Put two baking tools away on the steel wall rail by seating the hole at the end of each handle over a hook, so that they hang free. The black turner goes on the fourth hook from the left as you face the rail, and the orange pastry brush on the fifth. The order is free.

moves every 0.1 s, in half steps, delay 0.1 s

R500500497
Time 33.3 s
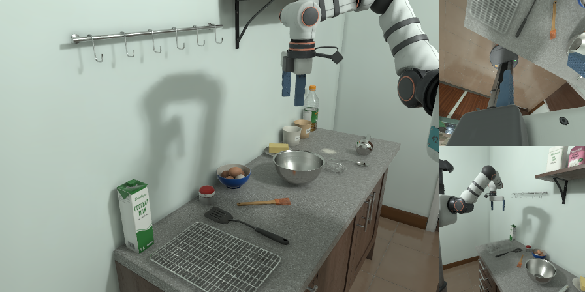C522 R549563469500600500486500599096e609498495

hold
R496504493496502501500
R491510487489504502500
R485514481480506505500
R478520476473508506500
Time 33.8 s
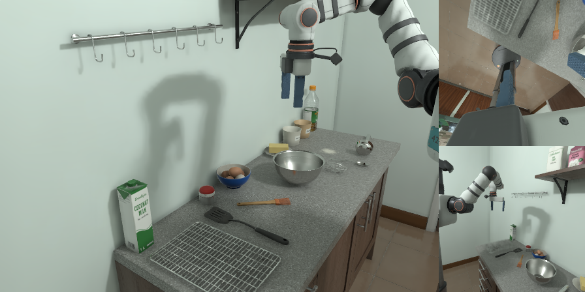C522 R548564468499600496488504599096e608499497

R473524470464512505500
R466524466459518505500
R459524464454522506500
R454524464449528506500
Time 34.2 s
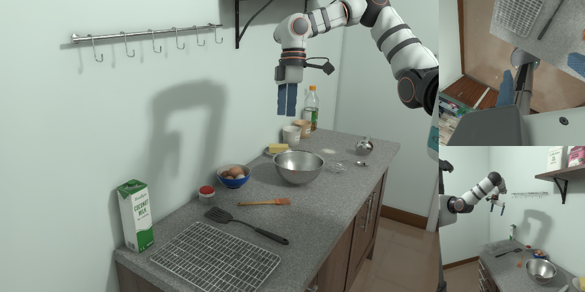C522 R542569462494595470496530595096e606508505

R449524468443536506500
R446522479440544503500
R441524491439550498500
R437530505437556495500
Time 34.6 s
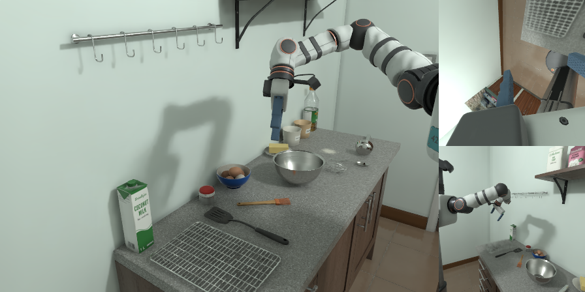C522 R531575456478575437518566573096e604526516

R438538524437560490500
R443550541438566486500
R451566556441570480500
R458578567443574476500
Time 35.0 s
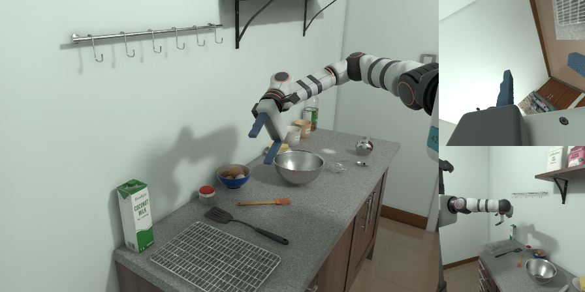C522 R518584461450543425545587519096e608551522

R470590574443576470500
R482596576442576466500
R496600573442578463500
R511602566442576460500
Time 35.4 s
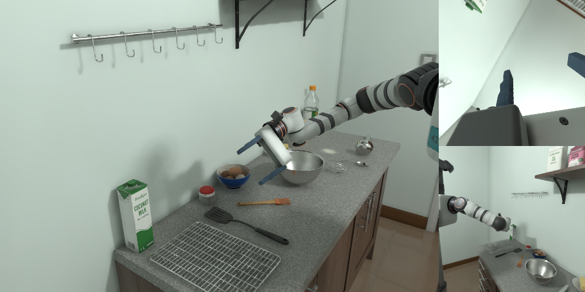C522 R511603477420527447555569453096e620576518

R523600555444572459500
R531596540445568461500
R538592525449560462500
R545584511455552465500
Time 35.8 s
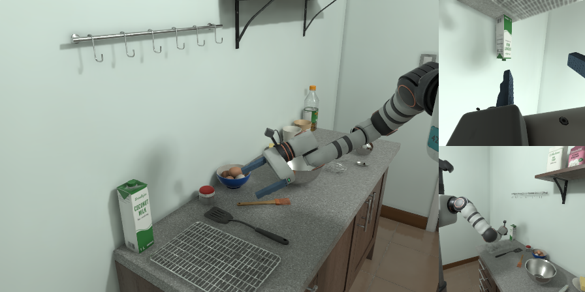C522 R515625490409538482529524407096e631592508

R544572501460542468500
R540558493469532474500
R533544492476524479500
R523530493484516485500
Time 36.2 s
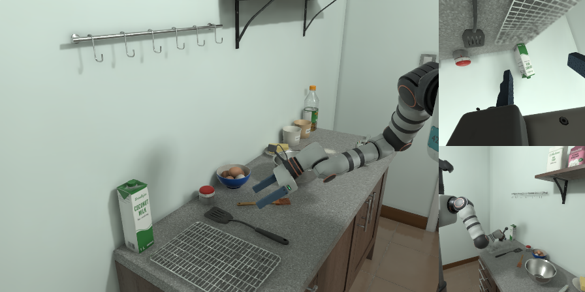C522 R525641491417555497497490401096e637600499

R512514495493508493500
R502504496
hold
hold
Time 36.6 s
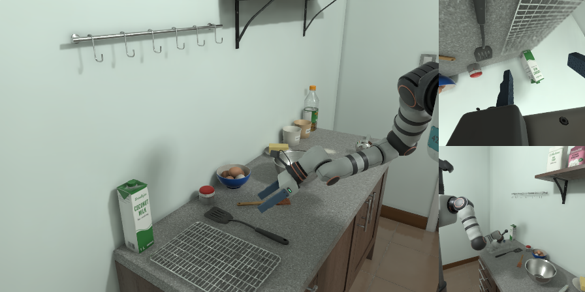C522 R528645490420560499489483402096e638602496

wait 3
R500498497
hold
R500500497
hold
hold
R497502500500504494460
R496506504498508489460
